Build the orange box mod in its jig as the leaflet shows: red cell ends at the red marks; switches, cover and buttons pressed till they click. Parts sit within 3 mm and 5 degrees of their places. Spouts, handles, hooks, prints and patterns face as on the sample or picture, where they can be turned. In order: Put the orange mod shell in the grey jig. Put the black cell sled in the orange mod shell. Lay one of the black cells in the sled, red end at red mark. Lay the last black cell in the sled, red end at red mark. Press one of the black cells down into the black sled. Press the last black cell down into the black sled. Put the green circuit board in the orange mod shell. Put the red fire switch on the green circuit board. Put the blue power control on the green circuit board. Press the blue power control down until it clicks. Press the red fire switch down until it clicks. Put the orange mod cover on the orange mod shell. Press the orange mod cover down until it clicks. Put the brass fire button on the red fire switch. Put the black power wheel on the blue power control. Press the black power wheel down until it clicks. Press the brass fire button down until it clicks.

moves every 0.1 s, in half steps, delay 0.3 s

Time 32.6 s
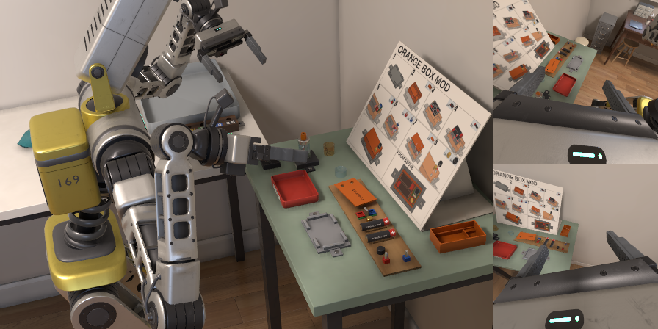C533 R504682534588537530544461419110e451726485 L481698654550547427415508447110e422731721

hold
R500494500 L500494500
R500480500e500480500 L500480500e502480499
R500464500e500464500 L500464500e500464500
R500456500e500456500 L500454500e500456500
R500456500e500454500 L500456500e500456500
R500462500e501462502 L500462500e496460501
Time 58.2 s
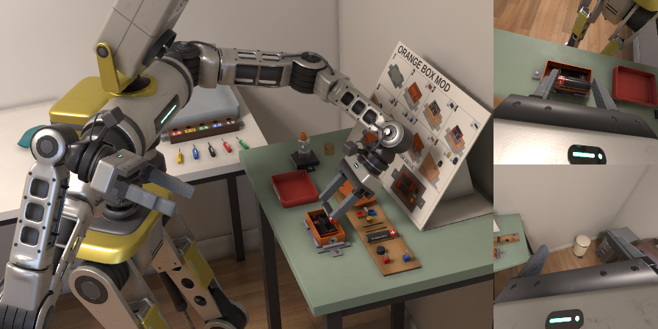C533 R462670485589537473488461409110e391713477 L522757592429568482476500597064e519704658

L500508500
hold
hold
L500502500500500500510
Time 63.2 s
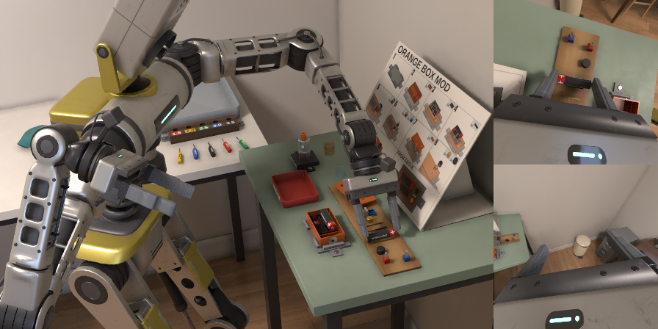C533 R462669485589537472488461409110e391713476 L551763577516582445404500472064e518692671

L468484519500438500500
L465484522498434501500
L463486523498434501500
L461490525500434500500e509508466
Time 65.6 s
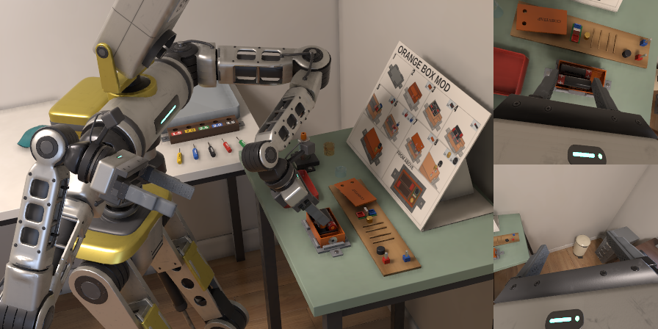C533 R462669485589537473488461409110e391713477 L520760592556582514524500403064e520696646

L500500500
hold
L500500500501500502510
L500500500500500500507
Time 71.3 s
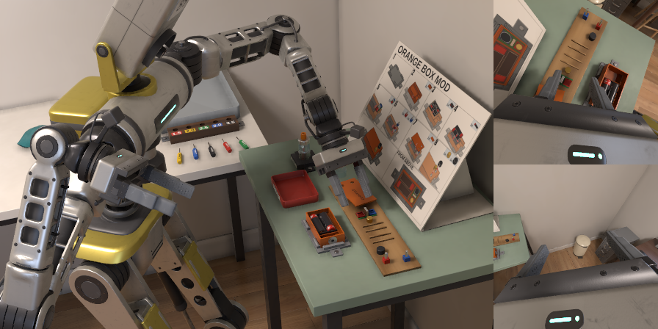C533 R462669485589537473488461409110e391713477 L542757599527575440409499459054e504694697

L517506508493516496500
L509504502
hold
hold
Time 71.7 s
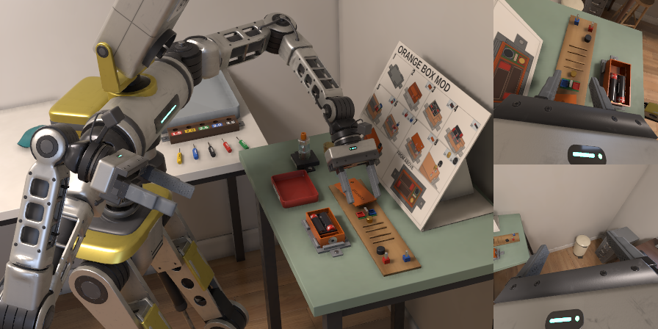C533 R462669485589537473488461409110e391713477 L546758601518569429403500475054e502695698

hold
L500500500
L500502500500500500460
L500516500
L499530498498500499500
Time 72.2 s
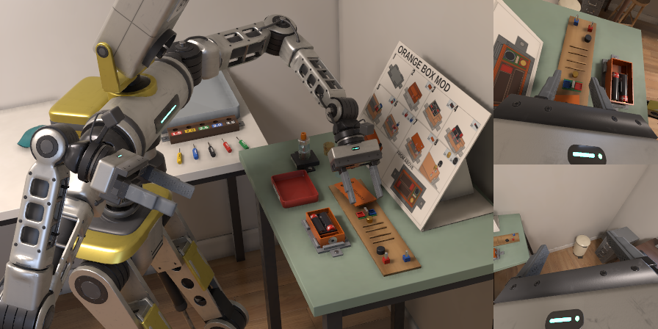C533 R462669485589537473488461409110e391713477 L546759601517568429403500476054e502695698

L499532498
L500526500
L500514500
hold
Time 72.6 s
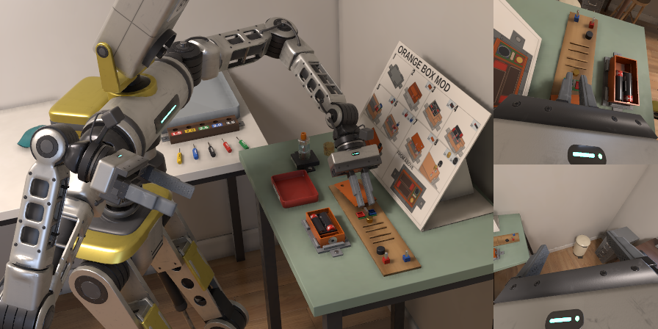C533 R462669485589537473488461409110e391713477 L546764601518568428403500476014e503698697

hold
L500500500500500500486
hold
hold
hold
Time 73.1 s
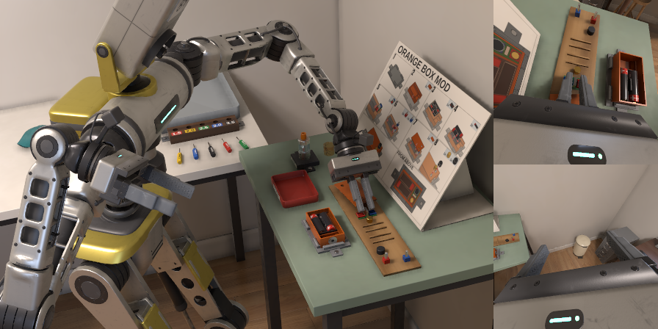C533 R462669485589537473488461409110e391713477 L546766601518567428403500476014e503699697

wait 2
L496482495
L488464487e502476501
L464460467e510466493
L439464447e515474485
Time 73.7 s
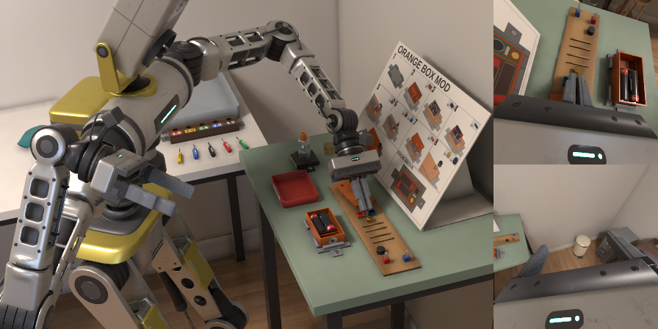C533 R462669485589537473488461409110e391713477 L546765601518568428403500476004e503698697

L431474439
L433484440
L450496454498500501500
L469504471
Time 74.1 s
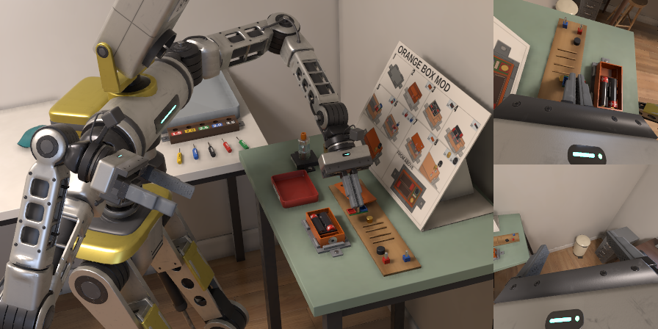C533 R462669485589537472488461409110e391713477 L537757592518568428403500476004e506693694

L486506487
hold
L500500500
hold
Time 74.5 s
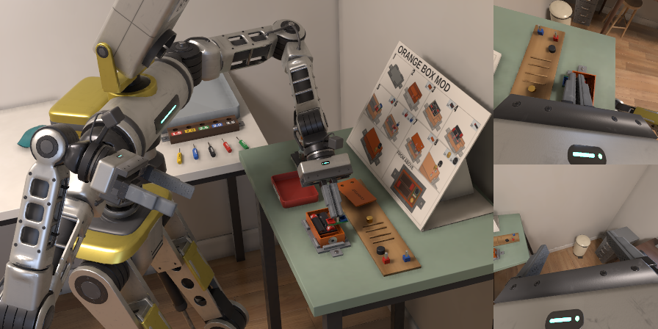C533 R462669485589537473488461409110e391713477 L527756583518567428403500476004e508697691

L499500498
L489506484
L480514472500498500500
L485524477
L495528489
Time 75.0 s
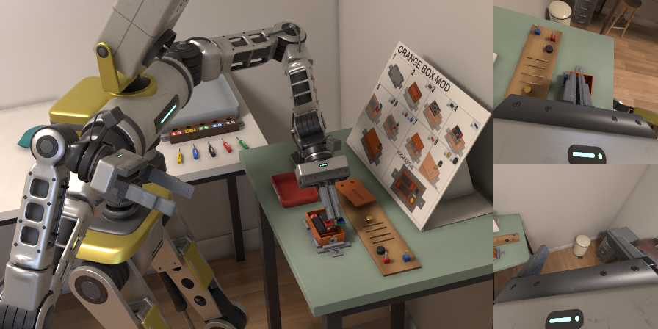C533 R462669485589537472488461409110e391713477 L526757581518567428403500476004e508699689

L499526498
L500520500
hold
hold
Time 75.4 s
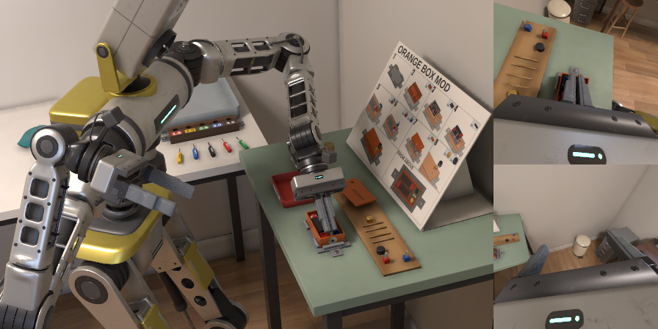C533 R462669485589537473488461409110e391713477 L524762578518567428403500475004e509704686

hold
L501502502502500501510
L500502500502500499509
L500502500500500500500e503494497
hold
